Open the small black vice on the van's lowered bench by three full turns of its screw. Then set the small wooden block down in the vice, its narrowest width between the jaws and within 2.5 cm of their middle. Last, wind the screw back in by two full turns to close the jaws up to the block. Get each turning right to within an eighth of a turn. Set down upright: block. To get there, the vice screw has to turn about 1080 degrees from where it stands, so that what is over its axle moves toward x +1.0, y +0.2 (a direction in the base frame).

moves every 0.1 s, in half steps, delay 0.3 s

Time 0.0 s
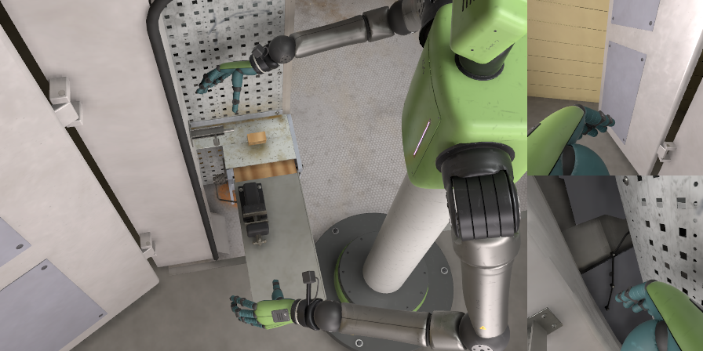C563 R464825475458560433417503555096t515488623i521606624m504606625r487607622l472604602e587784511 L489852348460568561589514544096t515512623i521394624m504394625r487393622l472396602e607791312

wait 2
Ri501500500r500489501l500498501
Ri502500500m501500500r500458494l502476507
Ri502500500m502500500r502437467l506446496
Rm502500500r503450448l507440468
Rl505463455
Rl501489465
Rl500500486
Rr500501495l500501494
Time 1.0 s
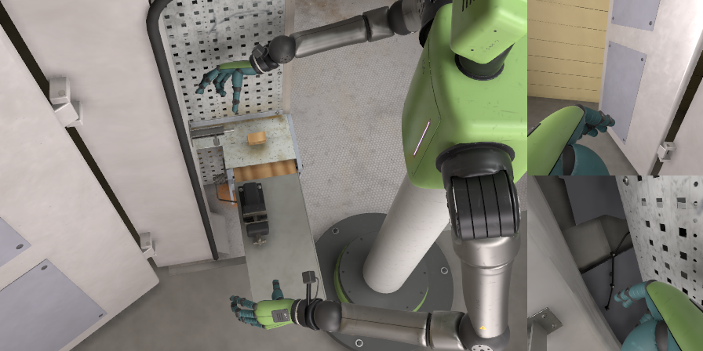C563 R464825475458560433417503555096t515488623i523605624m506606625r489542590l477549597e587784511 L489852348460568561589514544096t515512623i521394624m504394625r487393622l472396602e607791312

Lt507496501i500497499m500499500
Rr500500498 Lt537474501i501491496m500491499r500496499
Rr500500499 Lt557443487i503475486m500478495r499487495l497496497
Lt549419467i505470479m500461483r497472485l494491493
Lt509413453i504473478m500465479r496470480l490484486
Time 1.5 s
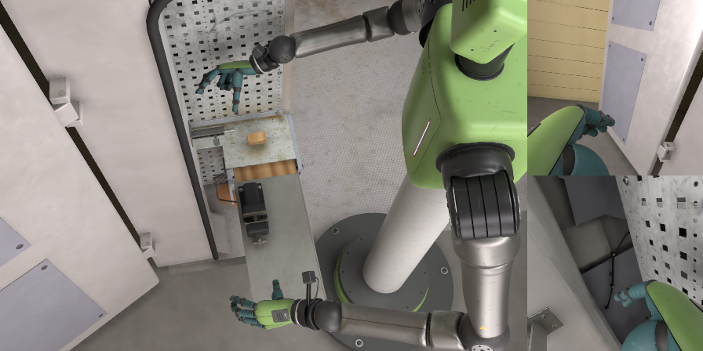C563 R464825475458560433417503555096t515488623i523606624m506606625r490540567l478539560e587784511 L489852348460568561589514544096t517511623i521394624m504394625r487393622l472396602e607791312

Lt485440464l491484485
Lt480470482i501495495m501492492r498491492l495492492
Lt489491495i501498497m501500500l498498497
Lt494502506i502506505m500525518r500512510l499502501
Lt491511513i502516512m500582518r503561521l502526513
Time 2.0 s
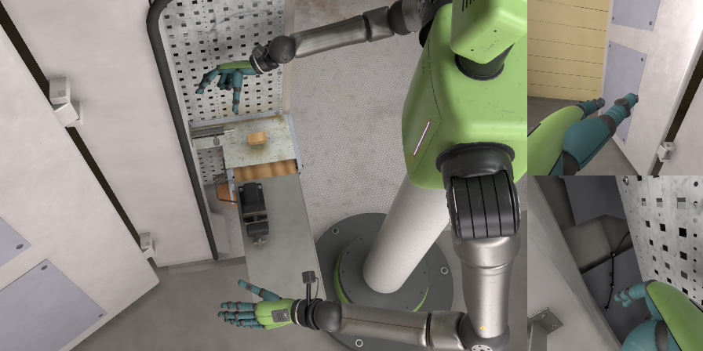C563 R464825475458560433417503555096t515488623i523606624m506606625r490540566l479539560e587784511 L489852348460568561589514544037t570408581i526362603m504350605r484360602l463383592e607791312

Lt484517516i503518513m501606477r506598492l511566504
Lt478518511i502519510m501577440r506585449l516576471
Lt483509505i501511504r503541440l511548450
Lt491503499i500506501l507514464
Lt498502500i500503500l502499484
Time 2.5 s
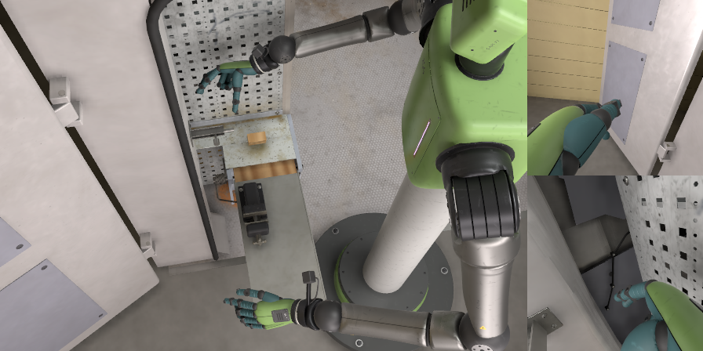C563 R464825475458560433417503555096t515488623i523606624m506606625r490540566l479539560e587784511 L489852348460568561589514544000t550409589i528379617m504431619r487422619l467415606e607791312

Lt500504501i500499499l501500497
L503506507504500498500l501500498
L508514516509498491500l500500498
L513524527516496484500
L516532536522496479500
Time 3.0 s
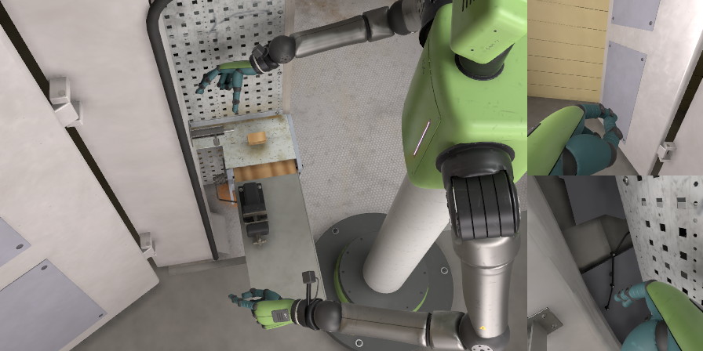C563 R464825475458560433417503555096t515488623i523606624m506606625r490540566l479539560e587784511 L489852348460568561589514544000t533420594i529392622m505460564r490463559l478463556e607791312

L517536542524496477500l500499500
L517534542525496476500
L517534542525496476500
L515534538523494475500
L514534539521494474500
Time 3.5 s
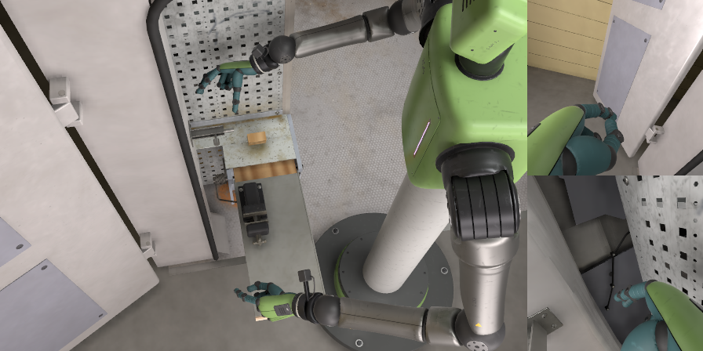C563 R464825475458561433417503555096t515488623i523606624m506606625r490540566l479539560e587784511 L493859356467563571588493547000t533422595i529390621m505460564r490463559l478463554e605793314

L514534539521496474500
L510532537521496474500
L510532537521494474500
L506530539521494474500
L506530536520494472500
